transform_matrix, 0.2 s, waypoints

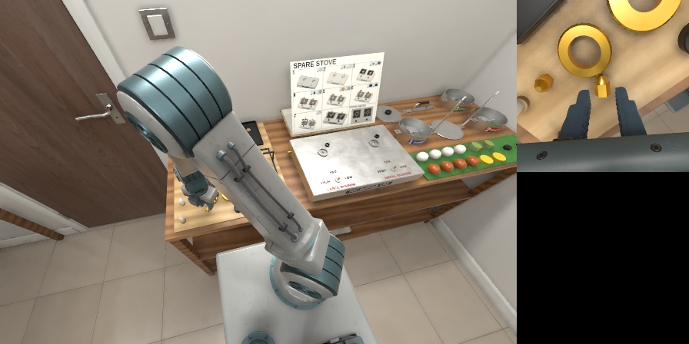R 366 241 52, 0 0 -100, -58 -81 0, 26. Base. Head -14 54. Camera -6 133 729, 57 -14 -81, -24 -97 0
matrix: 0.813 -0.582 0.004 0.366 -0.582 -0.813 -0.001 0.241 0.004 -0.001 -1.000 0.052; gripper: 0.026
base: 0.000 0.000 0.000
head: -0.237 0.948

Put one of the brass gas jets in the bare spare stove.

matrix: 0.814 -0.581 0.004 0.366 -0.581 -0.814 -0.002 0.241 0.004 0.000 -1.000 0.064
